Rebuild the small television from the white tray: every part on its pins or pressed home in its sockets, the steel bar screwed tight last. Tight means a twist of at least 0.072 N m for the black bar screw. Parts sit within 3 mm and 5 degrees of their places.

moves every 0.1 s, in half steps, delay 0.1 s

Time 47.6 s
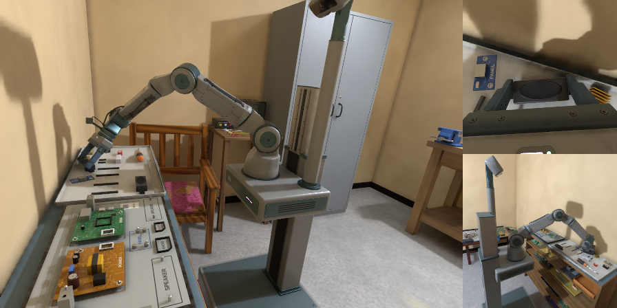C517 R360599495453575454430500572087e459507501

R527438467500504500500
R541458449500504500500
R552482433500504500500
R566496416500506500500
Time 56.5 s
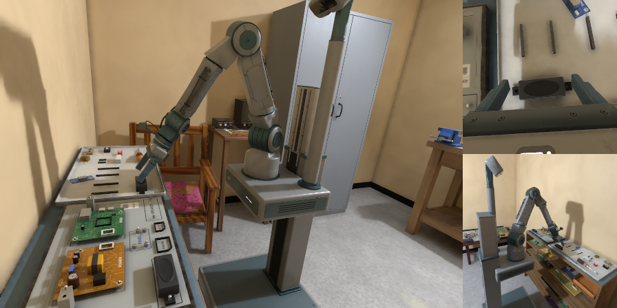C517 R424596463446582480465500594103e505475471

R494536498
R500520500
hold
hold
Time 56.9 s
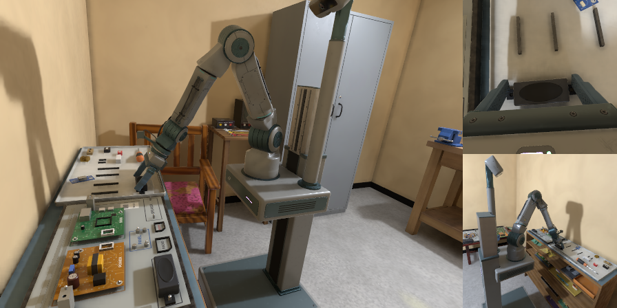C517 R423601462446582480465500594103e502478466

hold
R500500500500500500474
hold
hold
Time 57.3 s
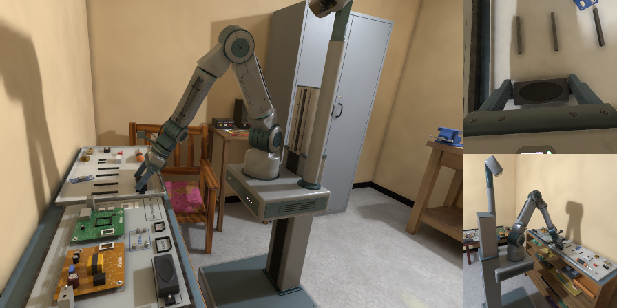C517 R423601462446582480465500594087e502478466

hold
R500496500
R500476500
R502454496
R510440484
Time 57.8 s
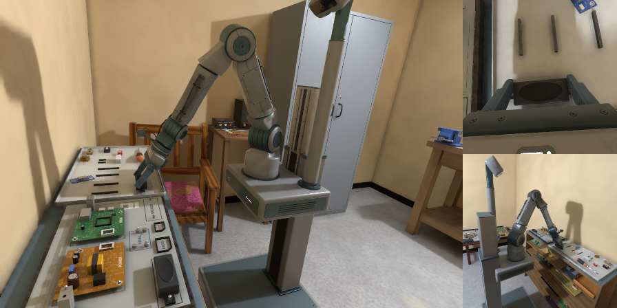C517 R424596462446582480465500594087e505475471

R519440465
R528458441
R538480425500498500500
R546496411
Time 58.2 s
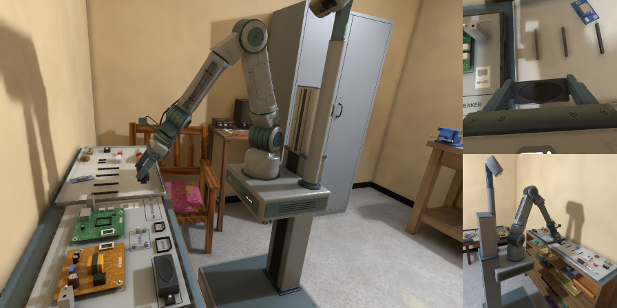C517 R428587453446582480465500594087e512470477

R550500405
R551500401502500498500
R549500403
R544502417
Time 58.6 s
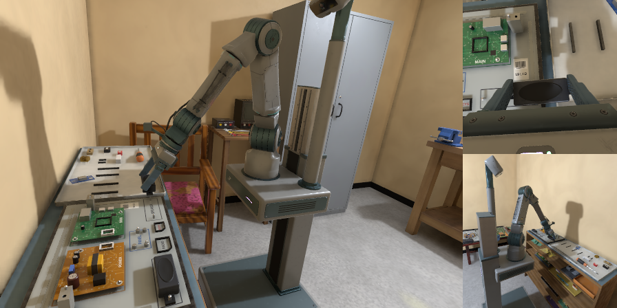C517 R440587430447582480465500594087e524471465

R536506431
R523516453
R511526474
R504520490
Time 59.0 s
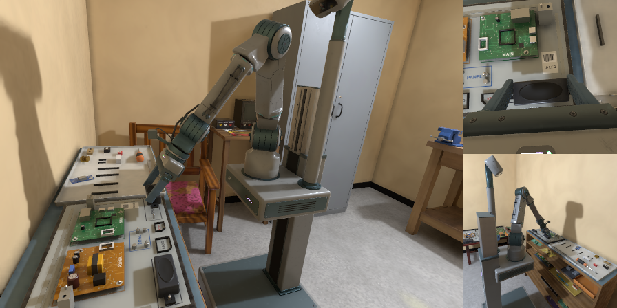C517 R446590420447582480465500594087e528475457

hold
hold
hold
hold
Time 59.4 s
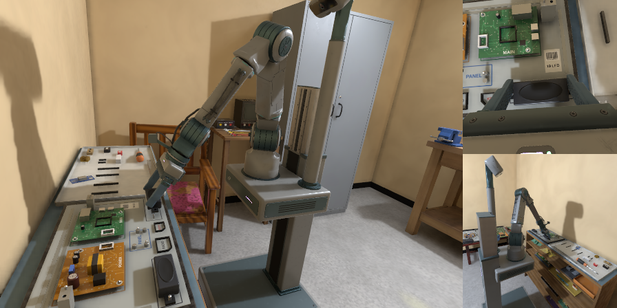C517 R446591419447582480465500594087e528475456

R498502498
R496506498
R498510498
R500510500
R500510500
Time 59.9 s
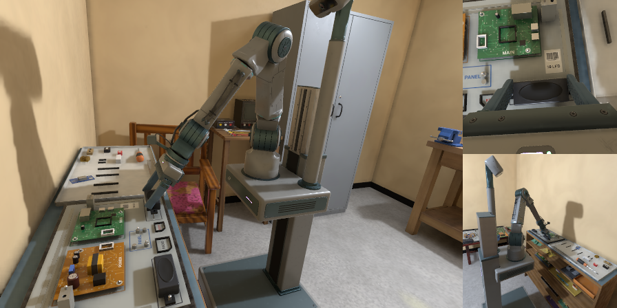C517 R446593419447582480465500594087e528477454

R500510500
R500510500
R500510502
R500510502
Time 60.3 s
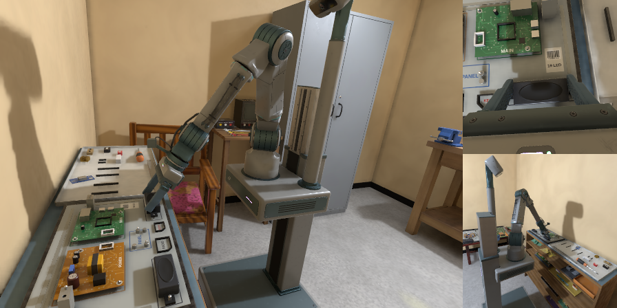C517 R445595419447582480465500594087e528478451

R500510500
hold
hold
hold
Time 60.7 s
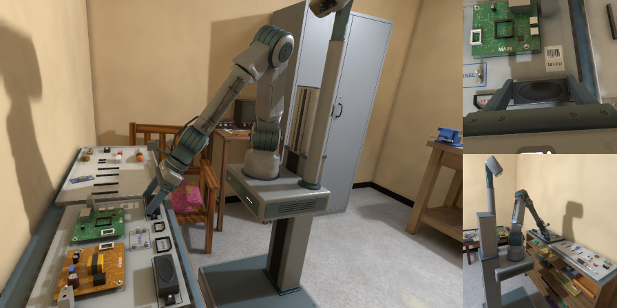C517 R445597419447582480465500594087e528479450

R500500500500500500513
hold
hold
hold
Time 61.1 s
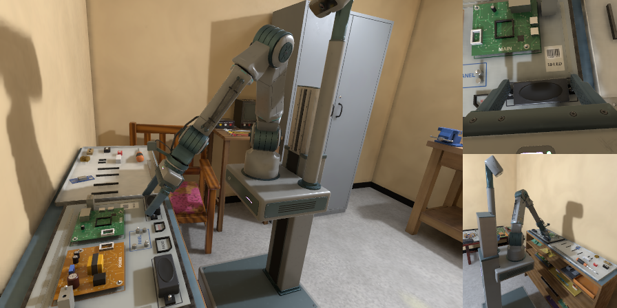C517 R445597419447582480465500594100e528479450

R500490500
R500468502
R494460512
R485466530
R475482551500498500497
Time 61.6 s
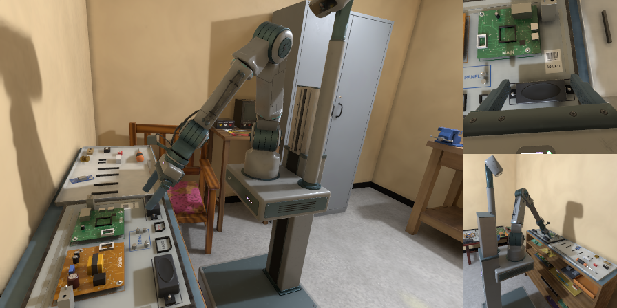C517 R445592420447582480465500594100e528476456

R466492571
R454498591498500502500
R447500605
R443500614500500502495
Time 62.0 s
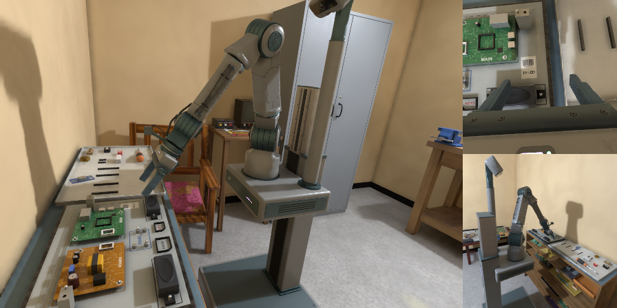C517 R436589437446582479464500593097e519472466

R439498620500498502500e446494559
R439498620e446496559
R439498620498500502500e447500553
R441498620498500502495
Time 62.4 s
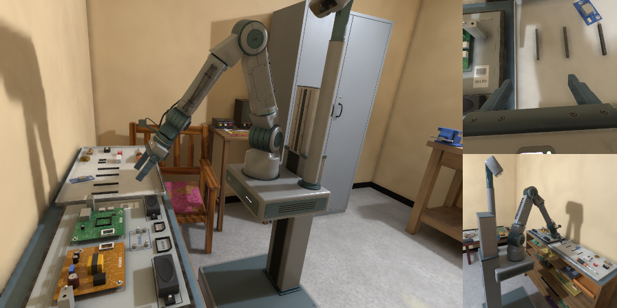C517 R424589462446581478463500593092e508471478

R439498620500500502500
R439498622500500502500
R439498620
R441498620500500502495
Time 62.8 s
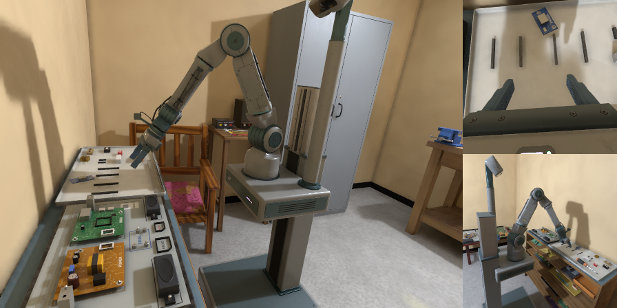C517 R412589484445580477463500593087e499474484

R441498620500500504500
R439498622e435536530
R439498620500500502500e433542534
R439498618500498502496e437544542
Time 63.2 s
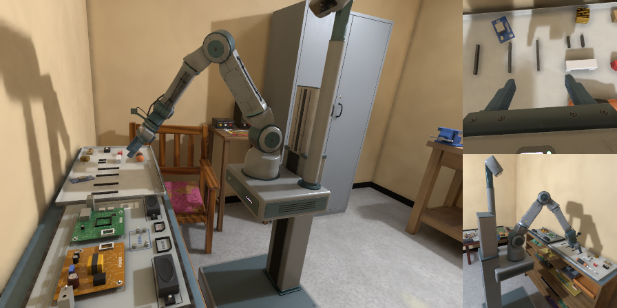C517 R399589509444579477462500593082e486480491

R441498618e439548550
R447498609498500502500e447548551
R454498593e457542547
R464498573500500504497
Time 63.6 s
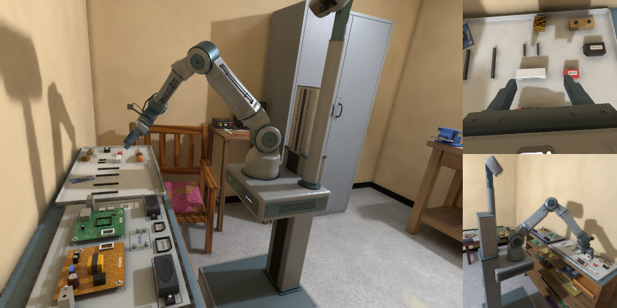C517 R387588534444579476461501592078e473490500

R471498553
R483498532
R492498514
hold
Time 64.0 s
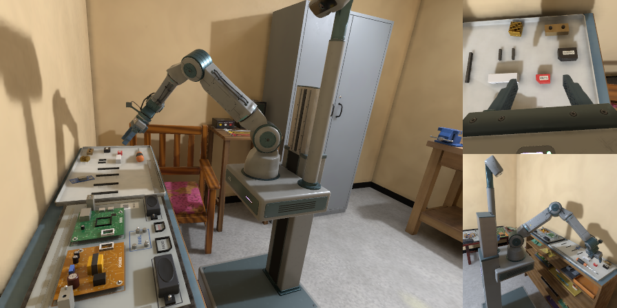C517 R381588546443578476461500592075e468496507

hold
hold
hold
R486516494500502500485
R474534489500504500474
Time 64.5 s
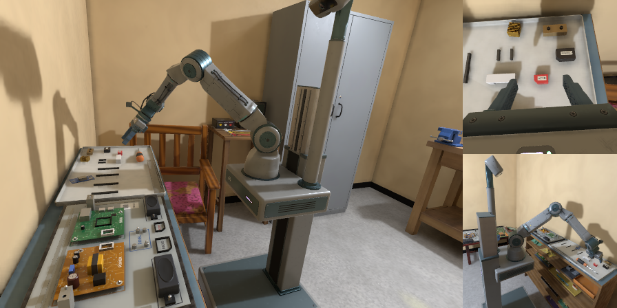C517 R380588546442578476461500592075e467497507

R470550489
R476552491500502500500
R484548496
R492538496500502500500
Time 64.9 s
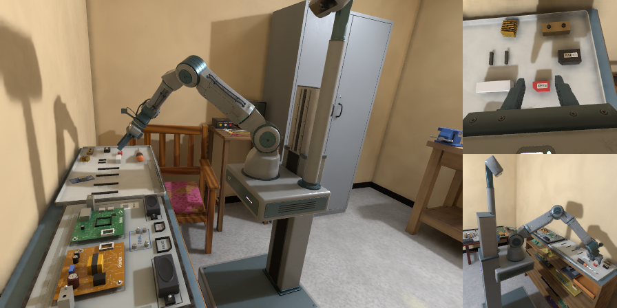C517 R375598544442578477463500593049e462504508

R498520498
hold
hold
hold
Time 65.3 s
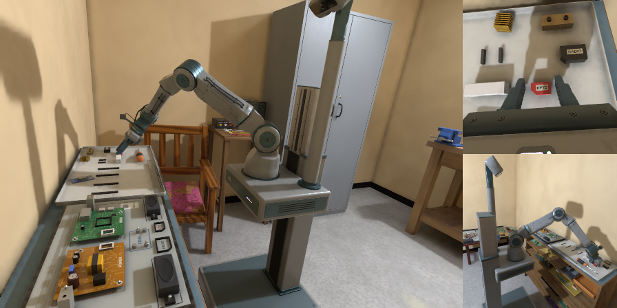C517 R374602544442578477464500593049e461505508

R500500500500500500471
hold
hold
hold
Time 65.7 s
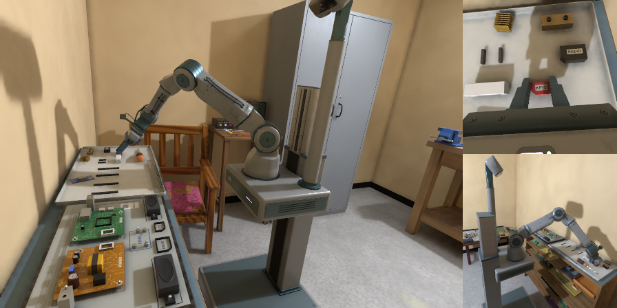C517 R374602544442578477464500593031e461505508

R500496500
R500478500
R502456498
R510440486
R517438468
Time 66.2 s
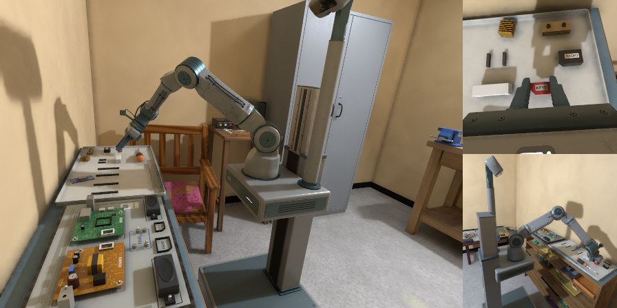C517 R375594543442578477464500593031e464501506

R531456447
R540478431
R548494413
R555498401e551454447
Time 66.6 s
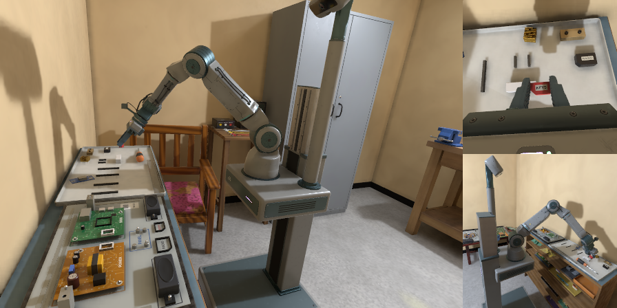C517 R383588529442578477464500593031e473490498

R561500392
R563500388
R563500386
R563500386
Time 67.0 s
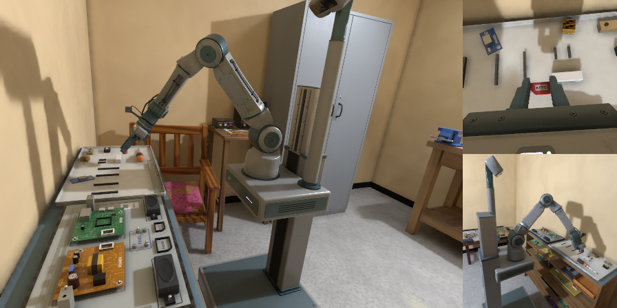C517 R394588509441578478464500593031e483483490

R563502386500500498500
R565502388
R565500386
R563500388
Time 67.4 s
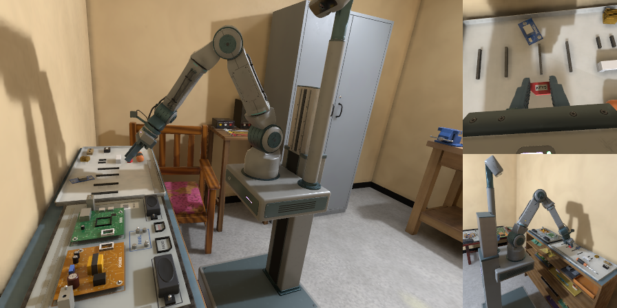C517 R410588482442578478464500593031e499474482

R563500386
R563500386
R565502386500498498500
R563502388
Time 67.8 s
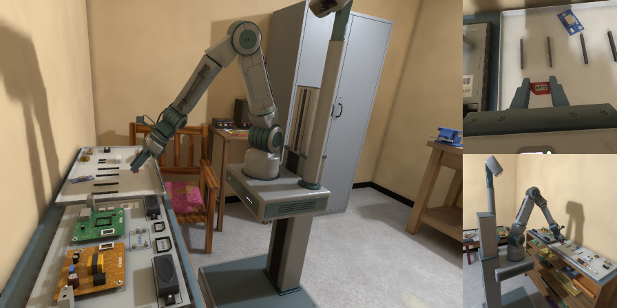C517 R422588461442578478464500593031e508472476

R563500388
R565500388
R563500386
R563500386
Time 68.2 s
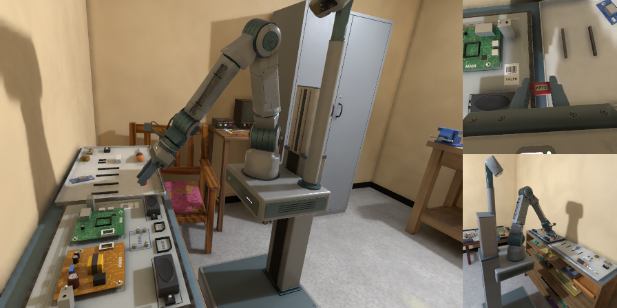C517 R437588434442579478464500593031e524473461

R563500386500500500500
R563500388
R557500396
R552500407
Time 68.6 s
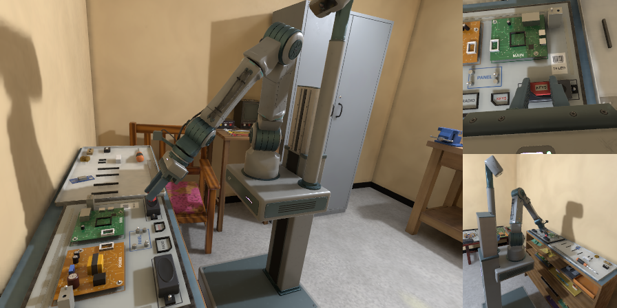C517 R449588413442579478464500593031e535476453

R544506423
R534514439
R521524463
R510530482
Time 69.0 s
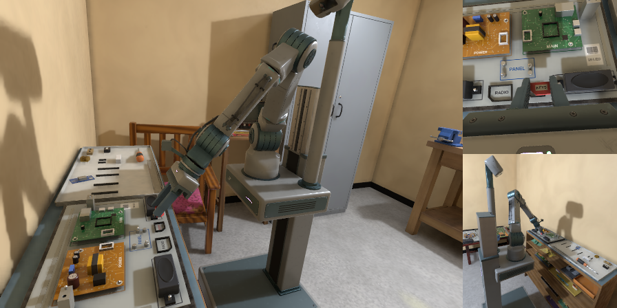C517 R458590398442579478464500593031e544481446

R502522494
hold
hold
hold
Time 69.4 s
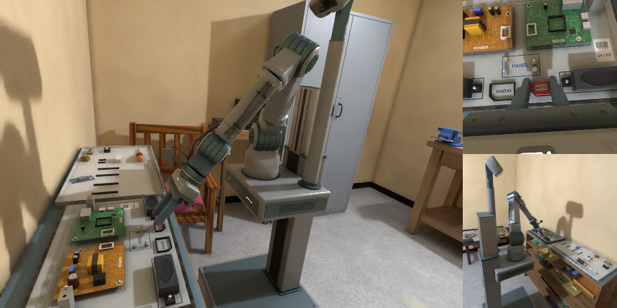C517 R458594396442579477464500593031e545484442

R500500500500502500500
R500502500
R498506500
R498508500
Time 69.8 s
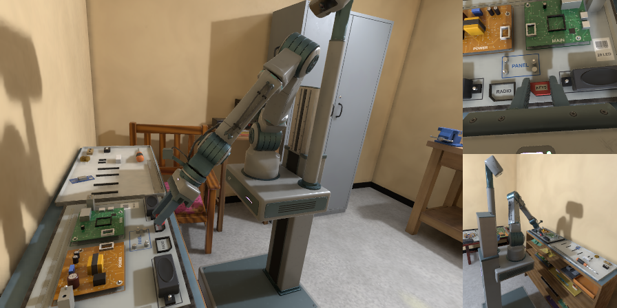C517 R458594396442579478465500594031e545485441

R500510500
R500510500
R500510500
R500510500
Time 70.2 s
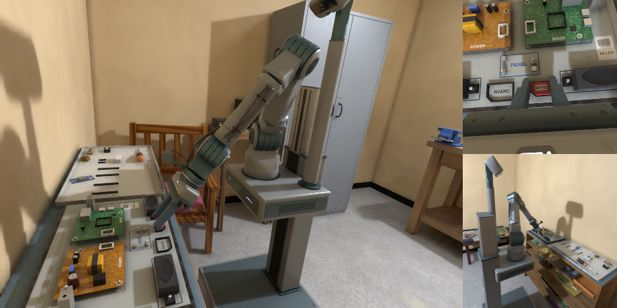C517 R458596396442579478465500594031e545486439

R500510500
R500510500
R502510502
R502514502
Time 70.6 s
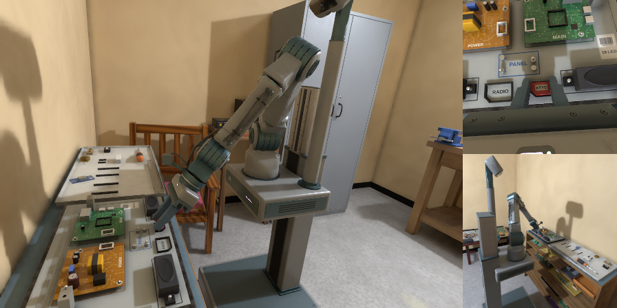C517 R458598396442578477465500594031e545487438

R502518502
R502522502
R502526502
R498502498500500500500
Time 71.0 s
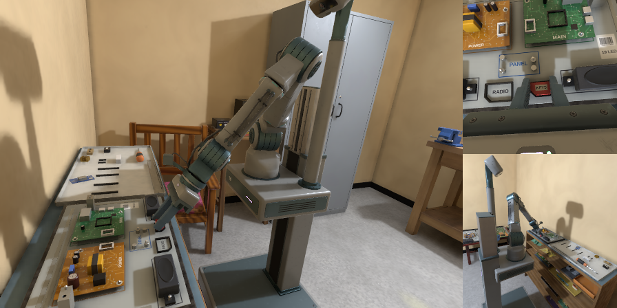C517 R458598396441577477465501594031e546488438

R500502500502500498500
hold
hold
hold
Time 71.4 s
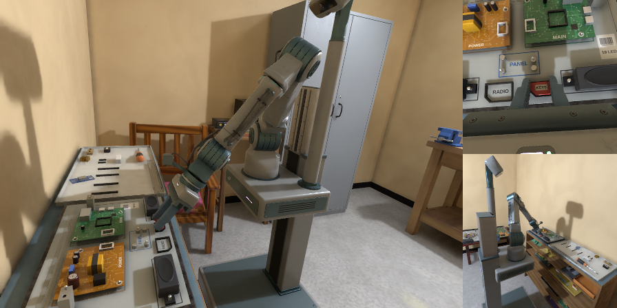C517 R458598396442578477465501594031e546487438

hold
R500502502502500500512
R502500502
R502496502
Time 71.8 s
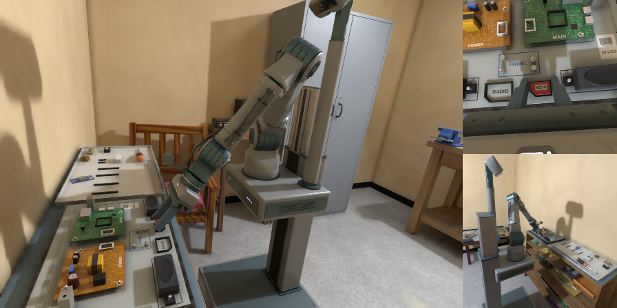C517 R458598396441578478465500593043e546488438

R500482500500500498500
R500470500
R502474502
R504488504
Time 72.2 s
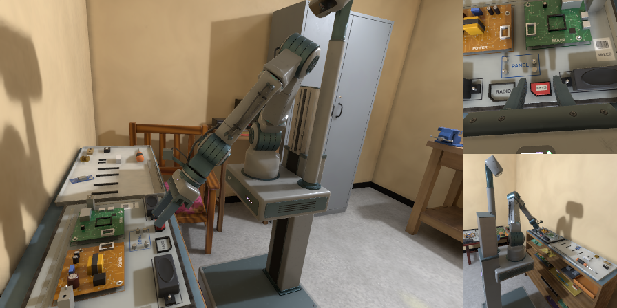C517 R459593396442579478465500594043e545484442

hold
R500500500
R500500500500500498467
hold
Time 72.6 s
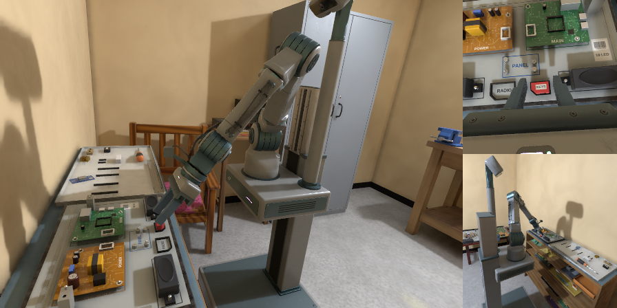C517 R459593397442579478465500594040e545484442

hold
hold
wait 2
R500502500500500502500
R500506500
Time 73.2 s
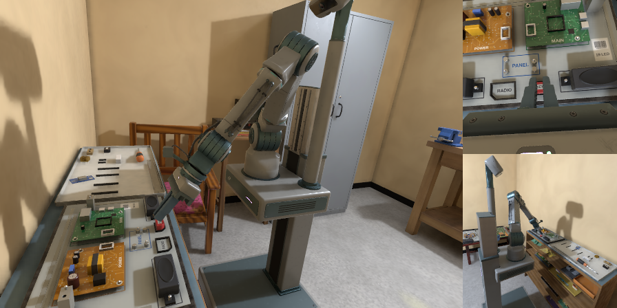C517 R459593397442579478465500594009e545484442

R500510500
R500512500
R500512500
R500512500
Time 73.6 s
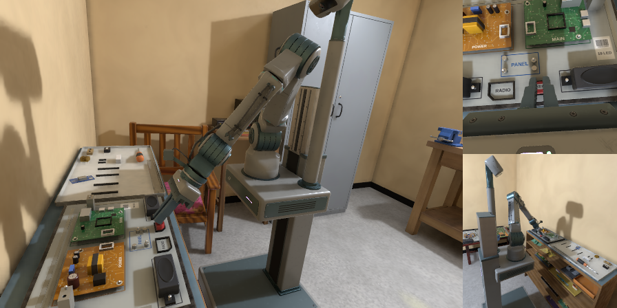C517 R459595397442578478465500594009e546485441

R500516500
R500520500
R500524500
R500530500
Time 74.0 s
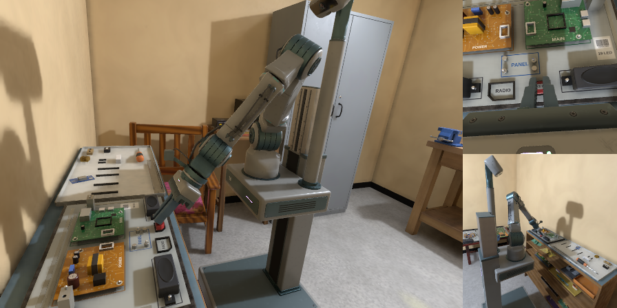C517 R459595397441578477465501594009e546486440

R500534500
R498502498500500500500
R498502498502500498500
hold
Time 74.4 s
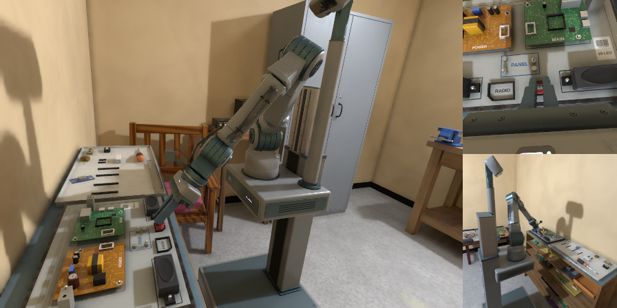C517 R459595396441577477465500594009e547486440

hold
hold
hold
R502496504502500498500
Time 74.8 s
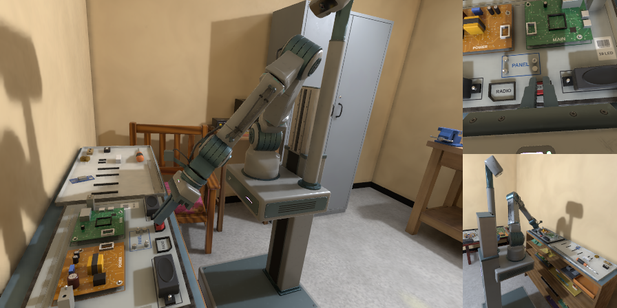C517 R459595396441578477465501594009e546486440

R502488504
R500470502
R496458504500500500503
R484462518
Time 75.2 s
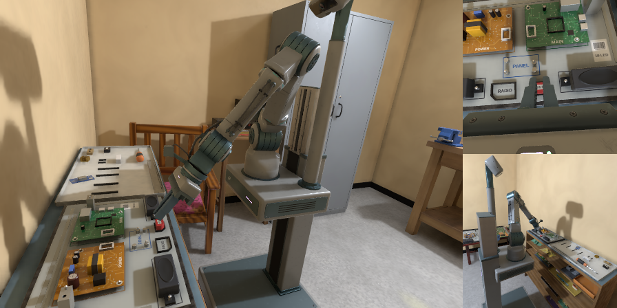C517 R459590397442578478465500594009e545482445

R471476535500502500507
R453490553
R442498570500502502506
R428500586
